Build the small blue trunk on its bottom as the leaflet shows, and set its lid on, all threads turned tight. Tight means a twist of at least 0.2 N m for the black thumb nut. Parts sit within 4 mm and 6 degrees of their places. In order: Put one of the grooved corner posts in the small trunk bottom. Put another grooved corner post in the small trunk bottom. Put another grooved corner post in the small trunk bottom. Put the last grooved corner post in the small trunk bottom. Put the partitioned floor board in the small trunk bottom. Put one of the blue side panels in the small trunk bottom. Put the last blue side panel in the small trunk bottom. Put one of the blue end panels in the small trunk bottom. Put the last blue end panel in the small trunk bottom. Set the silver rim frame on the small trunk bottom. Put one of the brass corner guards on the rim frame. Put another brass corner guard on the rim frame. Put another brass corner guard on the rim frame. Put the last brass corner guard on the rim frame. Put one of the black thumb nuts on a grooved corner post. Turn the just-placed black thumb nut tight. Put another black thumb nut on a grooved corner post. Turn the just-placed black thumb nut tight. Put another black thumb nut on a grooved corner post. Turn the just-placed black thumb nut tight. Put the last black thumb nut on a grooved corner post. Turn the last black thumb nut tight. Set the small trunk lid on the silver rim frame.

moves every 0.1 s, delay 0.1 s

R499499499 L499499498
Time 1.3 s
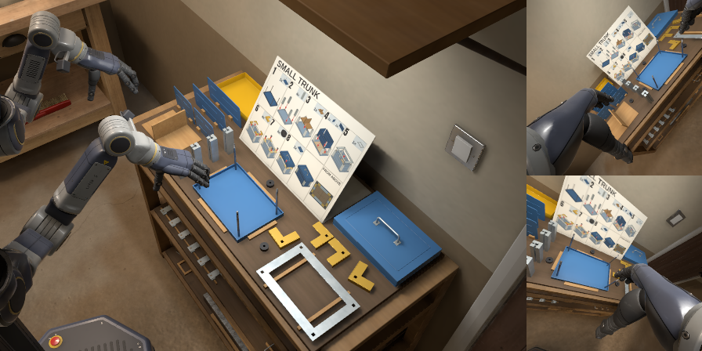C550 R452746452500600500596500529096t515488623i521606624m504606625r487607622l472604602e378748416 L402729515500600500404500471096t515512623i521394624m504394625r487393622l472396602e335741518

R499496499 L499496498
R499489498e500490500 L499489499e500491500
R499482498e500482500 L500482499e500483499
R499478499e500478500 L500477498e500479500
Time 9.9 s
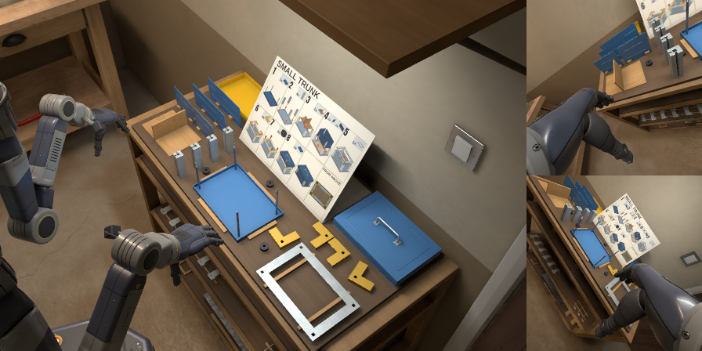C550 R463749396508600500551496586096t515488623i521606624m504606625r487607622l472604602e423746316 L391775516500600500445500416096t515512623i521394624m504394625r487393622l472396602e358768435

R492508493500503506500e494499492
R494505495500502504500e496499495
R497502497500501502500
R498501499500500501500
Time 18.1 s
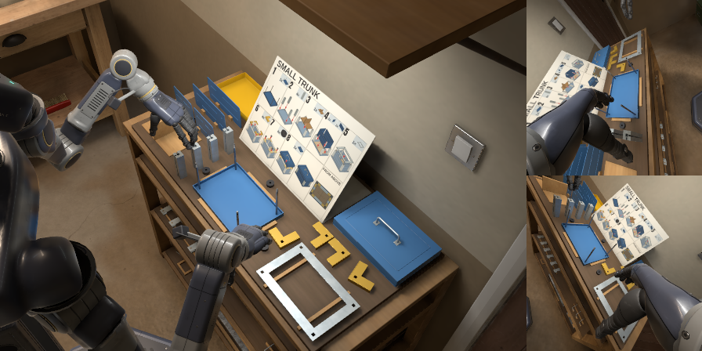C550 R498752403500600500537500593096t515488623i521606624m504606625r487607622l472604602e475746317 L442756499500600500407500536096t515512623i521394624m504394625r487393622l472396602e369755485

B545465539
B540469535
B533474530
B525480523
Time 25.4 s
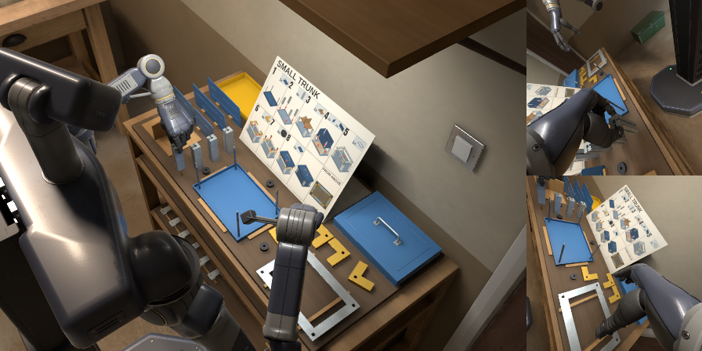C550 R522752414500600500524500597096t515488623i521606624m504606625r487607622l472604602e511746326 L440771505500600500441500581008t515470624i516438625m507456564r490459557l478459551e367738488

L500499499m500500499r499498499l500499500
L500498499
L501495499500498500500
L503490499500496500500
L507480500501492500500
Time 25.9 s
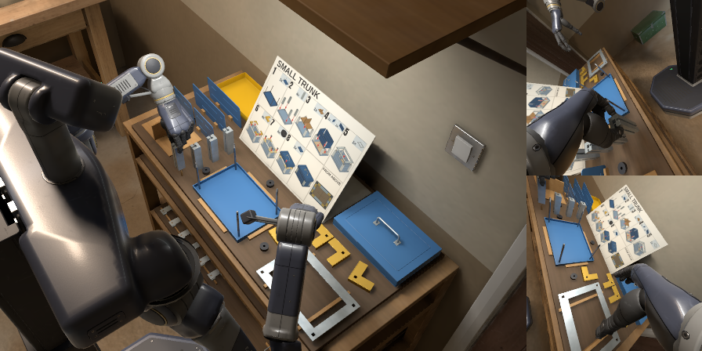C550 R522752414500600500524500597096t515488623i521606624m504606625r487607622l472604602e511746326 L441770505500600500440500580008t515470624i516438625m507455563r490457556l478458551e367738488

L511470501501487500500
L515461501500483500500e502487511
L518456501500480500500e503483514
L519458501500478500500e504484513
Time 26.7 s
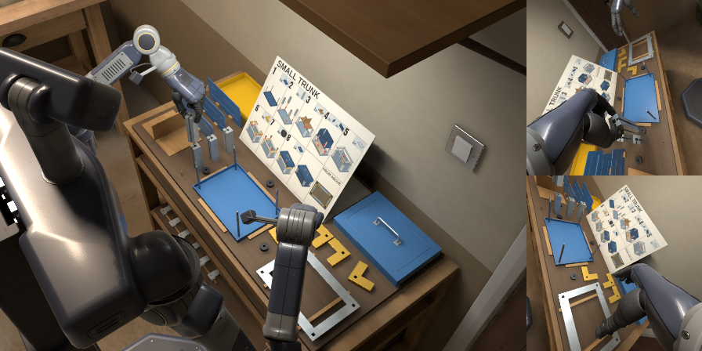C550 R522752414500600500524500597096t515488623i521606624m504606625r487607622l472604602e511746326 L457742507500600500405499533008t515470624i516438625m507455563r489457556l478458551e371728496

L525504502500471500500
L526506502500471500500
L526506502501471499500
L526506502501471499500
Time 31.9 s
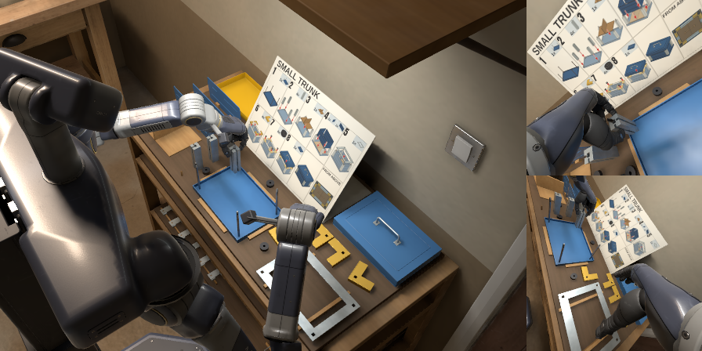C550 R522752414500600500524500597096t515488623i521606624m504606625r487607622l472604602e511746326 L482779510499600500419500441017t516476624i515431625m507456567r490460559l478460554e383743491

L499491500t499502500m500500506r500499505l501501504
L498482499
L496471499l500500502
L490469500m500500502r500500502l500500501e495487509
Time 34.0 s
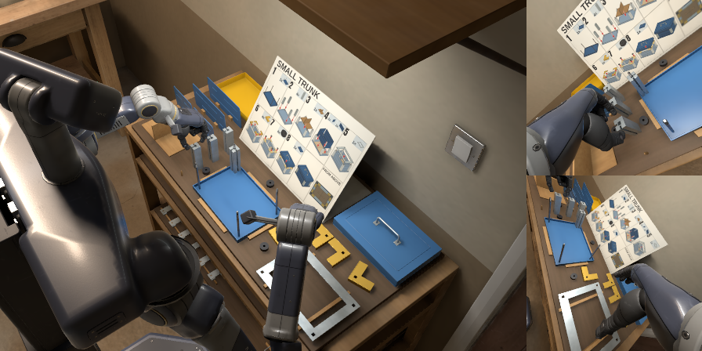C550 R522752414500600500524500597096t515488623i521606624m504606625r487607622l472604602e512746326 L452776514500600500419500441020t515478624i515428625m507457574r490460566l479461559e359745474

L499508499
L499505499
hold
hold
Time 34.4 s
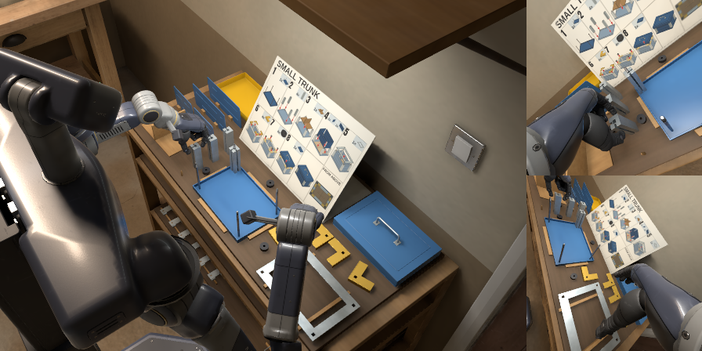C550 R522752414500600500524500597096t515488623i521606624m504606625r487607622l472604602e512746326 L452780514500600500419500441020t515478624i515428625m507457574r490460566l479461559e358746473

Lt500496500i500504500
Li500505500
Lt500496500i500505500
Lt500497500i500505500
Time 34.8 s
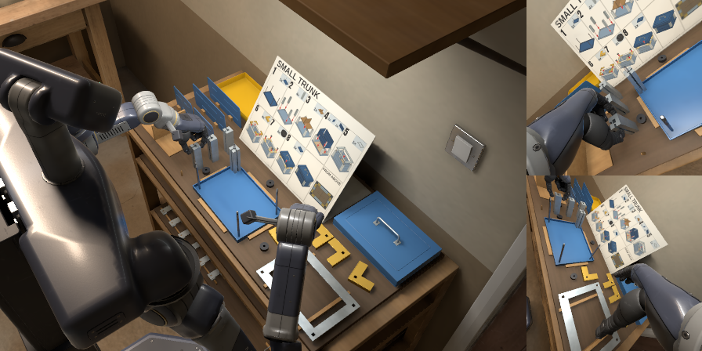C550 R522752414500600500524500597096t515488623i521606624m504606625r487607622l472604602e512746326 L452780514500600500419500441015t515474624i515433626m507457574r490460566l479461559e358746473

Lt500497500i500505500
Lt500497500i500505500
Lt500496500i500506500
Lt500494499i501507498m499500499
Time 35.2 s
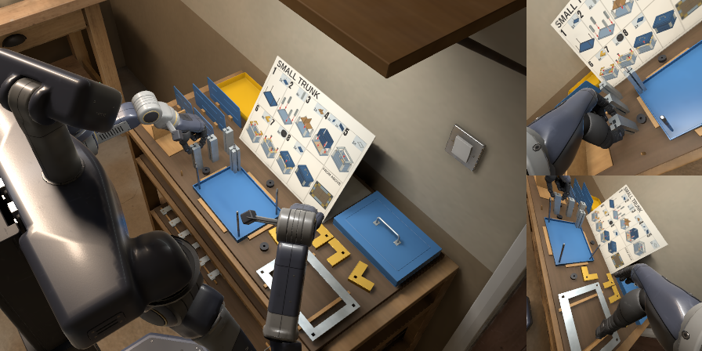C550 R522752414500600500524500597096t515488623i521606624m504606625r487607622l472604602e512746326 L452780514500600501419500441011t515473624i515436626m507457574r490460566l479461559e358746473

Lt501482495i503519493m500500497r500500498l500500498
Lt503470488i506529486r500500497l501500497
Lt504467486i506530485m500500497
Lt504466486i506531485m500500497r500500497l501499497
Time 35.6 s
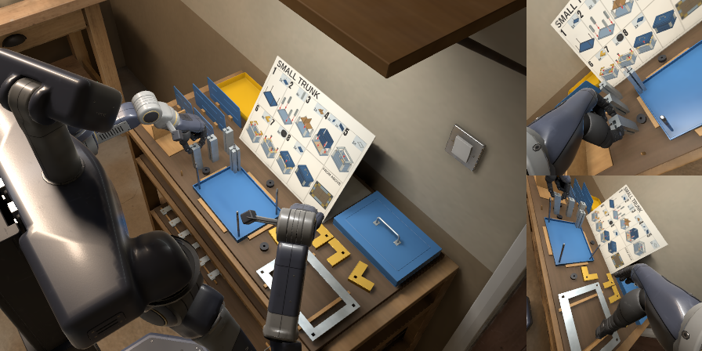C550 R522752414500600500524500597096t515488623i521606624m504606625r487607622l472604602e512746326 L452780514500600501419500441008t515471624i515439625m507456572r490460563l479461557e358746473

Lm500500497r500500497
L500495499m500500497l500500498
L500490499m500500497r500500497l500500498
L499485499
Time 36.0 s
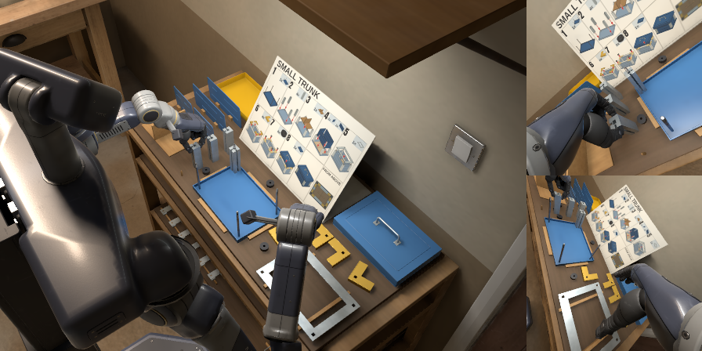C550 R522752414500600500524500597096t515488623i521606624m504606625r487607622l472604602e512746326 L452778514500600501419501441008t515471624i516439625m507456568r490460560l479460554e359745474

L499482499m500500497r500499497l500499498
L500482499
L499486499m500500497l500499498e500491510
L500492499499501500500r499499499e500493507
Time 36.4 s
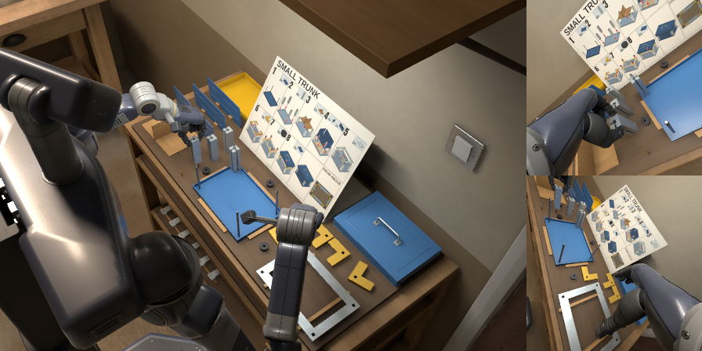C550 R522752414500600500524500597096t515488623i521606624m504606625r487607622l472604602e512746326 L452771514500600500419500441008t515471624i516439625m507456565r490459557l478459552e358742477

hold
L499499499500500500500m500499499r500499499l500499499
hold
L500499498
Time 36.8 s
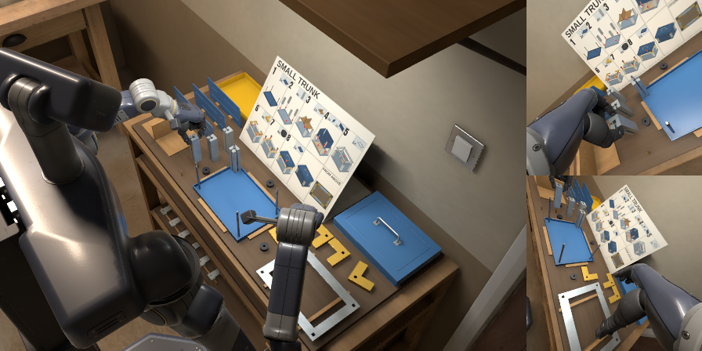C550 R522752414500600500524500597096t515488623i521606624m504606625r487607622l472604602e511746326 L452770514500600500419500441009t515471624i516439625m507456563r490458556l478458551e358741478

L503497496500502500500r499499499
L506493493500506500500
L512487487500511500500
L519481480500515500500
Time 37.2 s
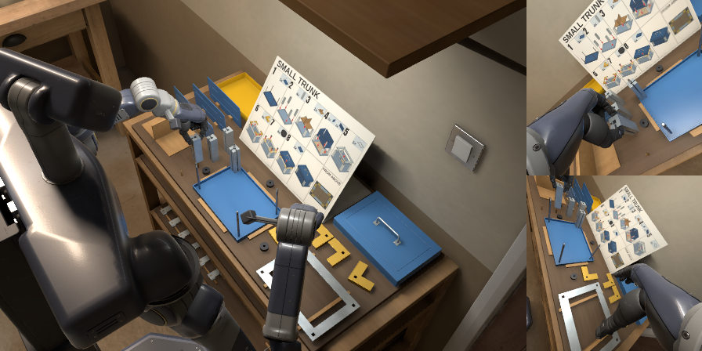C550 R522752414500600500524500597096t515488623i521606624m504606625r487607622l472604602e511746326 L456768511500600500414500449009t515471624i516439625m507455563r489457556l478458551e360740481

L526476475500520500500
L530473471500524500500e522480531
L531471469500525500500e526478532
L530471469500525499500e531479529
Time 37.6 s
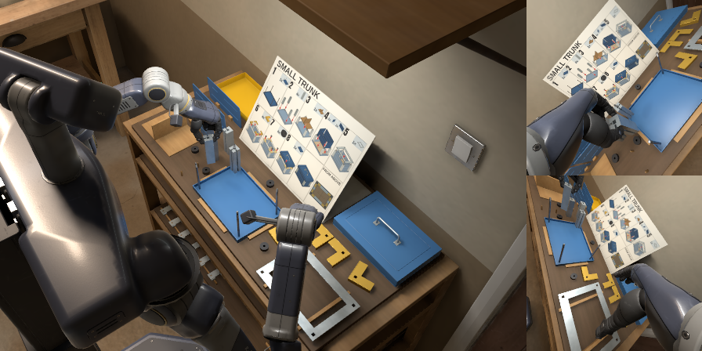C550 R522752414500600500524500597096t515488623i521606624m504606625r487607622l472604602e511746326 L467758500500600500403500477009t515471624i516439625m507455563r489457556l478458550e366734490

L530471469500525499500e535480526
L530472469500525500500e540481523
L526477467500525500500e539483518
L522483464500525499500e535488512
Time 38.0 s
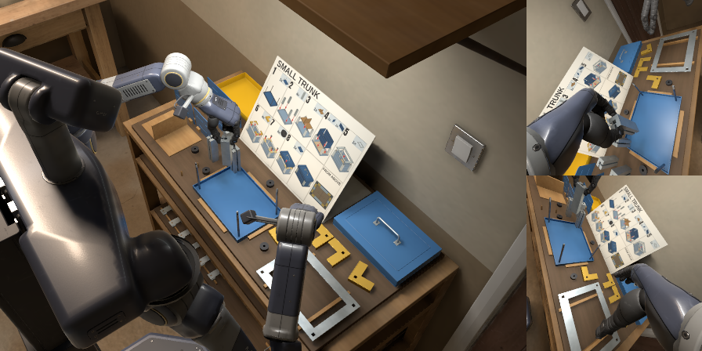C550 R522752414500600500524500597096t515488623i521606624m504606625r487607622l472604602e512746326 L480746487499600501401499515009t515471624i516439625m507455563r489457556l478458550e382725502

L515491459499526499500e532493507
L508499454499526500500
L503506452500526500500
L500509452500526500500
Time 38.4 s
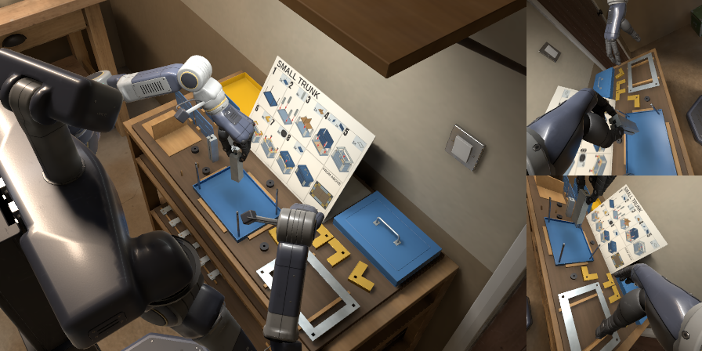C550 R522752414500600500524500597096t515488623i521606624m504606625r487607622l472604602e512746326 L486744465500600501418500557009t515471624i516439625m507455563r489457556l478458550e399722506

L500509457500523500500
L500508464500519500500e522501498
L499505476500513500500
L499502487499507500500
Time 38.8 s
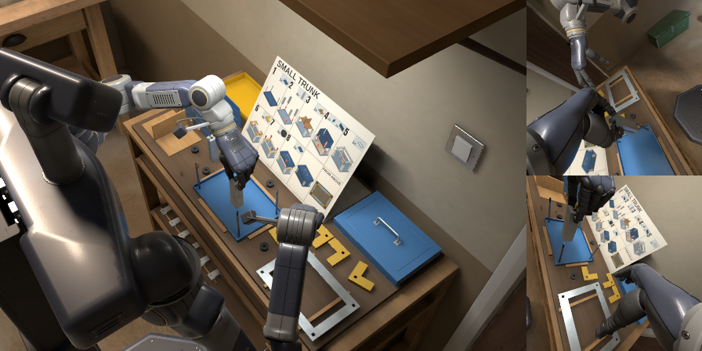C550 R522752414500600500524500597096t515488623i521606624m504606625r487607622l472604602e511746326 L487747450500600501438499579009t515471624i516439625m507455563r489457556l478458550e409722505

hold
L498500498
hold
L499499500
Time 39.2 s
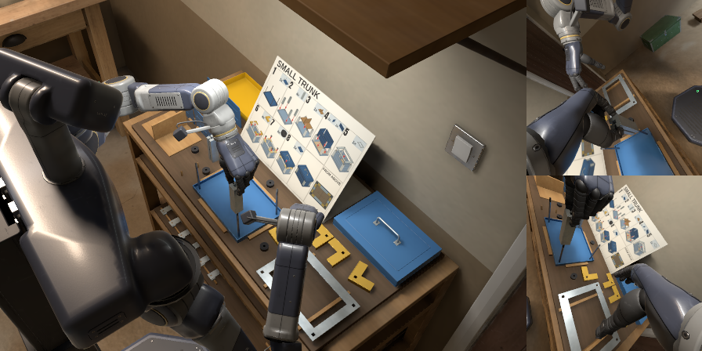C550 R522752414500600500524500597096t515488623i521606624m504606625r487607622l472604602e511746326 L486747448500600500440500580009t515471624i516439625m507455563r489457556l478458550e410723505

hold
L499501500t505467485r500499500
L499503499501500499500
L499504499
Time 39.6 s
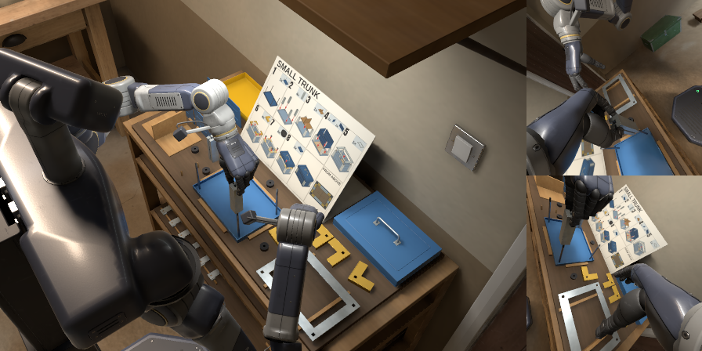C550 R522752414500600500524500597096t515488623i521606624m504606625r487607622l472604602e511746326 L486748448500600500440500580009t515470624i516439625m507455563r490457556l478458550e410723505

L499504499
L499504499
L499504500
L499505500
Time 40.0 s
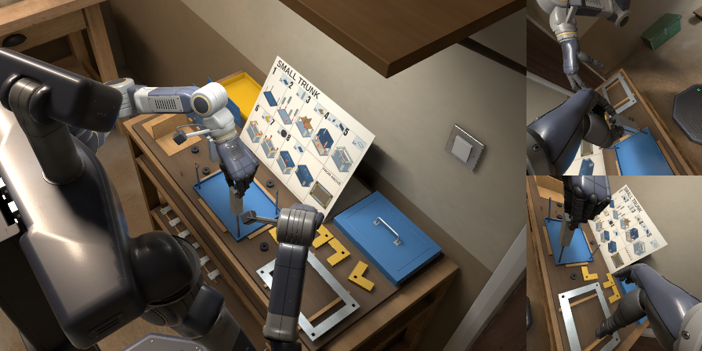C550 R522752414500600500524500597096t515488623i521606624m504606625r487607622l472604602e511746326 L486750448501600501440500580008t516470624i516438625m507455563r490457556l478458551e409724504

L499505500
hold
hold
hold
L499502499500501500500
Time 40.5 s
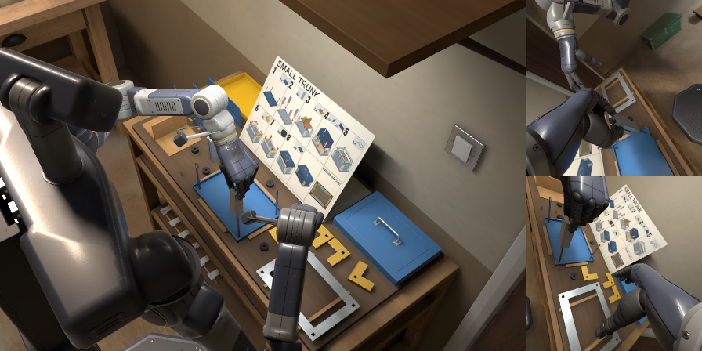C550 R522752414500600500524500597096t515488623i521606624m504606625r487607622l472604602e511746326 L486752448501600501440500580008t516470624i516438625m507455563r490457556l478458551e408726504

L499506499
L499512500499502499500
L499517501499502499500
L499523500500502499500
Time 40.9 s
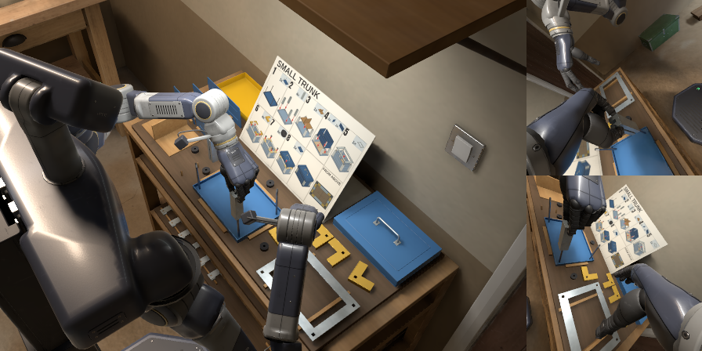C550 R522752414500600500524500597096t515488623i521606624m504606625r487607622l472604602e511746326 L486757449501600500442501581008t516470624i516438625m507455563r490457556l478458551e407729502

L499528499e493512494
L499530499e493512494
L499530500e493513493
L499526500
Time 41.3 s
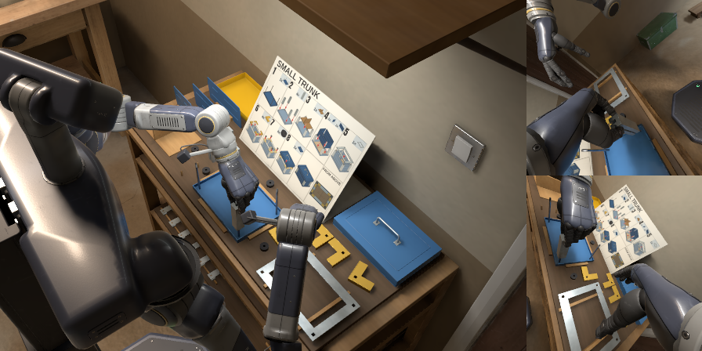C550 R522752414500600500524500597096t515488623i521606624m504606625r487607622l472604602e512746326 L487770449502600500443501582008t516470624i516438625m507455563r490457556l478458551e403735499

L499521500
L499515499
L499510499
L499506500
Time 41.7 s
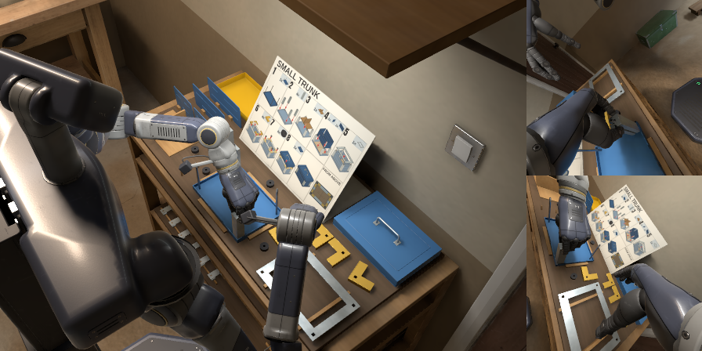C550 R522752414500600500524500597096t515488623i521606624m504606625r487607622l472604602e512746326 L487778449502600500443501582008t516470624i516438625m507455563r490457556l478458551e402739497

L499503500
hold
Lt503468486
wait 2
Lt501483495i502517494
Lt501500500i500501500
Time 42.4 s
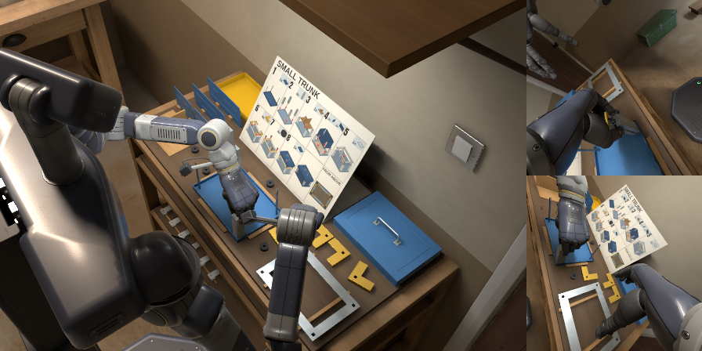C550 R522752414500600500524500597096t515488623i521606624m504606625r487607622l472604602e512746326 L487779449502600500443501582008t516470624i516438625m507455563r490457556l478458551e401739497

Lt500501500i500499500
Lt500502500i500497500
Lt500503500i500497500
Lt500505500i500494500m500500502r500501502l500501501
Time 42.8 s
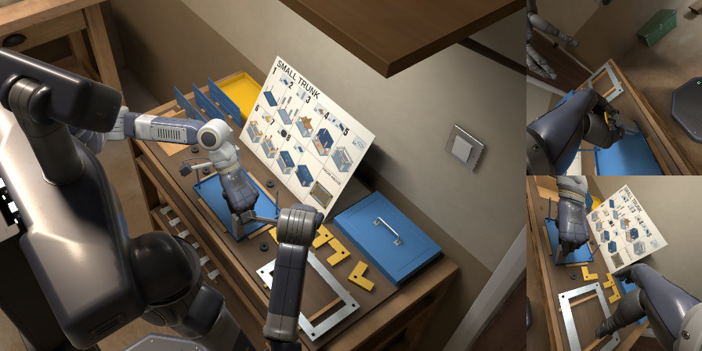C550 R522752414500600500524500597096t515488623i521606624m504606625r487607622l472604602e512746326 L486779449502600500443501582013t516473624i515435626m507455563r490457556l478458551e401739497

Lt499504500m500500504r501504504l501503503
Lt499501500i500497499m500500506r500501505l500502504
Lm500500506r500501503l501502506
Lm499500506r500499505
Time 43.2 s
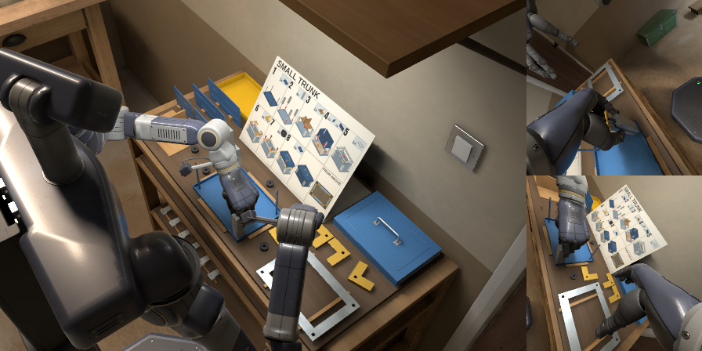C550 R522752414500600500524500597096t515488623i521606624m504606625r487607622l472604602e512746326 L486779449502600500443501582019t515477624i515430625m507455568r490459560l478460554e401739497

L499497499t500502500i500498500m500501504l501500504
L499492499m500501504
L499484502500499500500m500500502r500500502l500500502
L498475506500496500500m500500501
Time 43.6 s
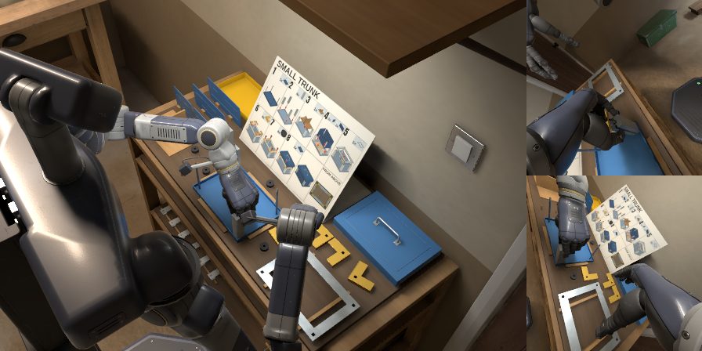C550 R522752414500600500524500597096t515488623i521606624m504606625r487607622l472604602e512746326 L486776449502600500443501582020t515478624i515429625m507456573r490459564l479461559e402738498

L494471515500491500500e491487508
L491471525500484500500r500501501e480488507
L488475535499478500500e472492503
L485483543499473500500e466496498
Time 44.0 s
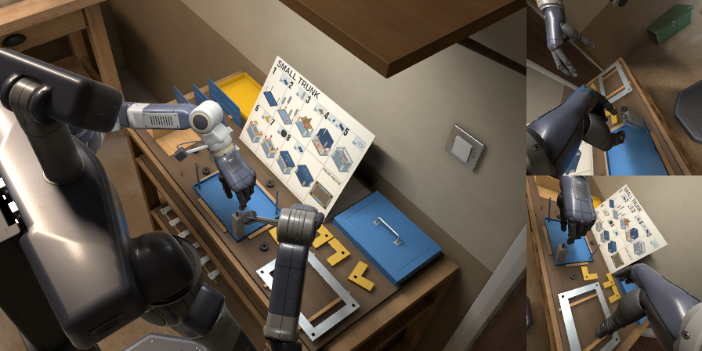C550 R522752414500600500524500597096t515488623i521606624m504606625r487607622l472604602e511746326 L484764457502600500428501570021t515478624i515428625m507456574r490459566l478461560e393733500

L484491547500471501500
L485497548500470501500
L485503548500470500500
L485508547500470500500e473506486
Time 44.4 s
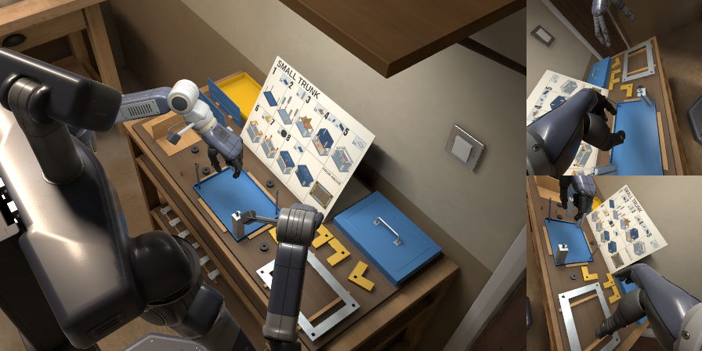C550 R522752414500600500524500597096t515488623i521606624m504606625r487607622l472604602e511746326 L477761479501600500405501531021t515478624i515428625m507456574r490460566l478461560e378735496

L485511547500470501500e478505487
L485511548500470501500e484507487
L485511547501470500500e488508488
L485511547501470500500e492507491
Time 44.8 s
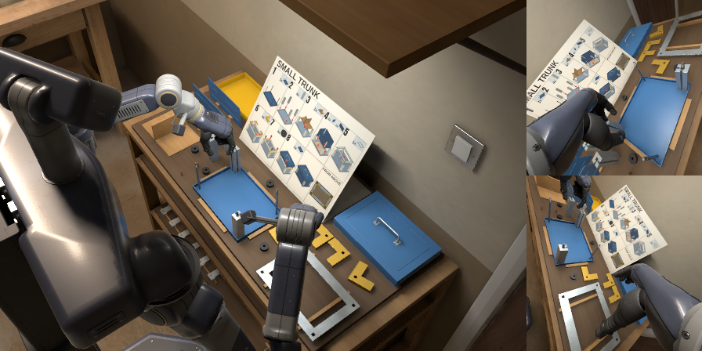C550 R522752414500600500524500597096t515488623i521606624m504606625r487607622l472604602e511746326 L471766500501600499401501485021t515478624i515428625m507456574r490460566l478461560e370738490

L486510544500473501500
L488508538500477501500
L491506527501482500500
L494503516501489500500
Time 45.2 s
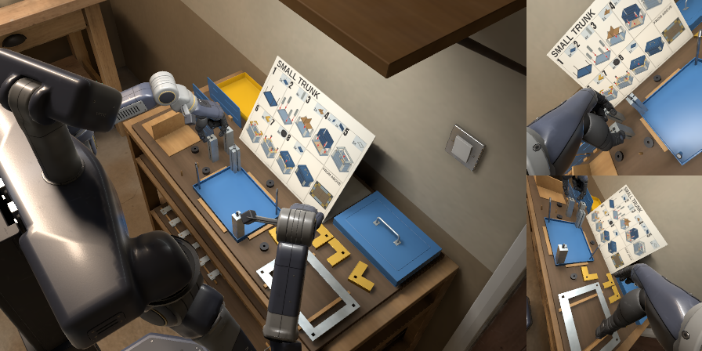C550 R522752414500600500524500597096t515488623i521606624m504606625r487607622l472604602e512746326 L465770519500600499414500448021t515478624i515428625m507456574r490460566l478461560e369741487

L497501508501494500500
L499500502
hold
hold
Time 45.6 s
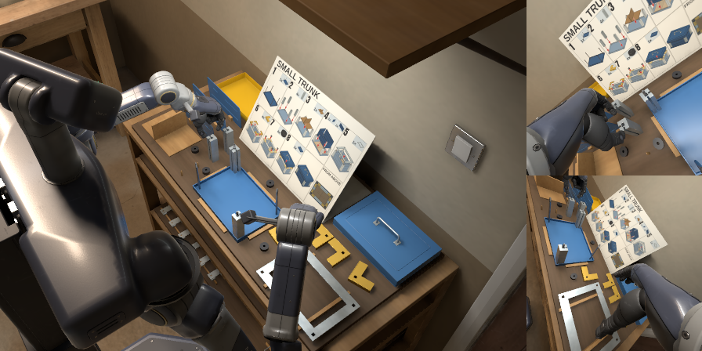C550 R522752414500600500524500597096t515488623i521606624m504606625r487607622l472604602e512746326 L464771522501600500419501441021t515478624i515428625m507456574r490460566l478461560e369741487

L499502498
L499506498
L500510499
L500513499500500501500
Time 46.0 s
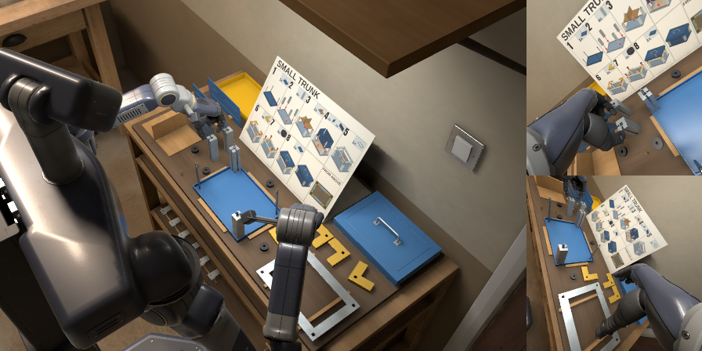C550 R522752414500600500524500597096t515488623i521606624m504606625r487607622l472604602e512746326 L464774522501600500419501442021t515478624i515428625m507456574r490460566l478461560e369742486

L499514499
L499513499e499503496
L499509499e499501497
L499504499e500501499
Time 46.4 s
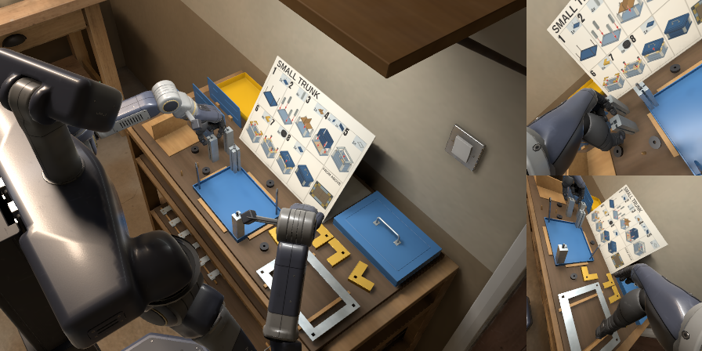C550 R522752414500600500524500597096t515488623i521606624m504606625r487607622l472604602e511746326 L464779522500600500419500442021t515478624i515428625m507456574r490460566l478461560e369744484

L499501499
hold
Lt500496500i500503500
hold
Lt500496500i500504500
